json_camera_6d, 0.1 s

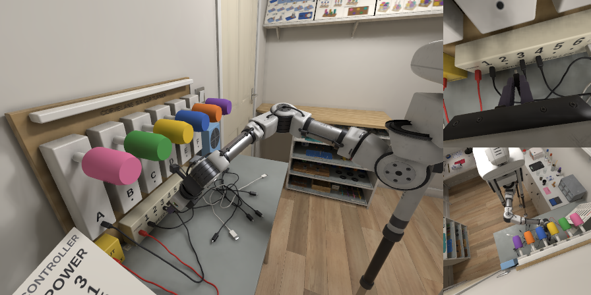R -171 210 687, -55 61 57, 40 -40 82, 12. Base. Camera 1391, -2 -90 -43
{"arm": {"position": [-0.171, 0.210, 0.687], "rotation": [-0.733, -0.679, 0.025, 0.400, -0.402, 0.824], "gripper": 0.012}, "base": [0.000, 0.000, 0.000]}

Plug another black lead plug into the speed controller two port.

{"arm": {"position": [-0.184, 0.223, 0.682], "rotation": [-0.733, -0.680, 0.025, 0.401, -0.402, 0.823], "gripper": 0.000}, "base": [0.000, 0.000, 0.000]}
